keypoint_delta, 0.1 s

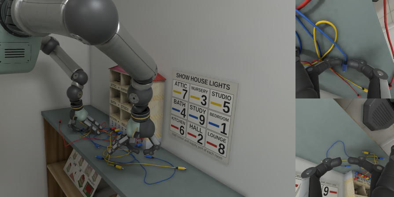R -6 410 835, 4 97 25, -98 0 17, 12, tips 0 -16 129, 23 102 129, 0 14 131, -23 103 129. L -331 540 1333, 7 97 25, -99 4 12, 11, tips 0 15 129, 23 -102 129, 0 -14 131, -23 -103 129. Base. Camera 542, 1 25 97, 100 -4 0

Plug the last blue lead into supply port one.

R500500500496500501504500499t500500500i500499501m500500500r500501500 L500501500504501500495501501t500497501i500500500m500504500r500500500 B500500500
